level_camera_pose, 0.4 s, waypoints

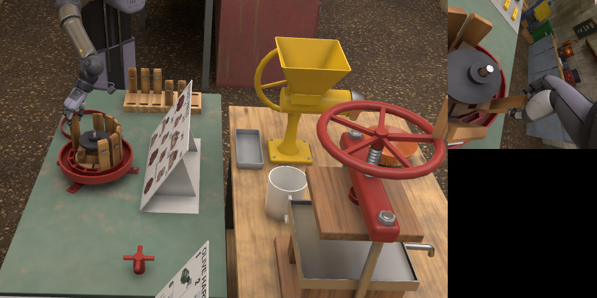R -443 1044 1491, -16 98 7, -49 -1 -87, 18, tips 12 17 105, 12 60 106, 5 37 58, -8 35 51. Base. Camera 1225, 4 60 80, 100 -6 0
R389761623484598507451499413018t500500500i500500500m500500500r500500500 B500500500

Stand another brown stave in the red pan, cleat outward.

R389763623484598507451499413004t500501500i500499500
